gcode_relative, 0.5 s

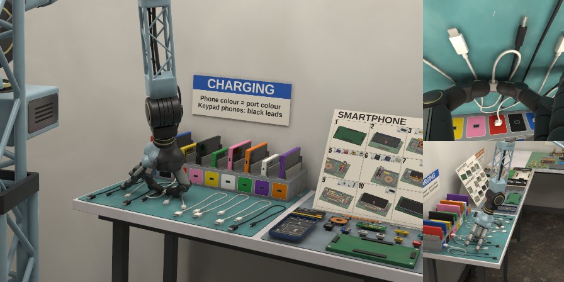R 673 -243 7, 39 3 -92, 25 96 14, 9, tips 0 -17 157, 30 117 163, 0 15 160, -30 122 160. Camera -938 -542 495, 97 10 -20, 12 -99 5

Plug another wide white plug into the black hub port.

G91 G1 X8.7 Y9.3 Z27.5 A-0.3 B0.6 C0.0 S0.0
M100 (thumb) 0.0 5.0 -3.5
M100 (index) 0.0 -9.5 7.5
M100 (middle) 0.0 -6.3 -6.1
M100 (ring) 0.0 -12.3 8.0
